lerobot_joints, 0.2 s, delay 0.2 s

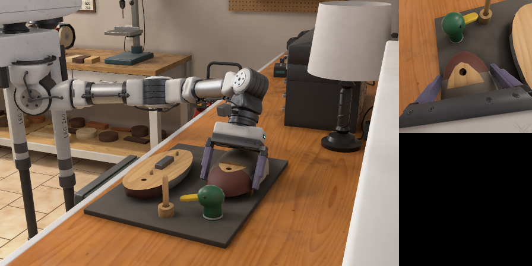R joints -40 90 72 57 71 87 56, 911 22 1063, 12 -54 -83, -97 -25 1, 110. Torso joints 675. Base. Camera 1458 -775 1508, -59 74 -33, 79 62 -1
{"j1.pos": -39.9, "j2.pos": 89.7, "j3.pos": 72.4, "j4.pos": 57.2, "j5.pos": 71.1, "j6.pos": 87.2, "j7.pos": 56.4, "grip.pos": 100, "t1.pos": 674.9, "forward.pos": 0.0, "left.pos": 0.0, "turn_left.pos": 0.0}

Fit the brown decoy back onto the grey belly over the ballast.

{"j1.pos": -40.1, "j2.pos": 89.6, "j3.pos": 72.4, "j4.pos": 57.2, "j5.pos": 71.2, "j6.pos": 87.1, "j7.pos": 56.5, "grip.pos": 100, "t1.pos": 674.8, "forward.pos": -0.1, "left.pos": 0.0, "turn_left.pos": 0.0}
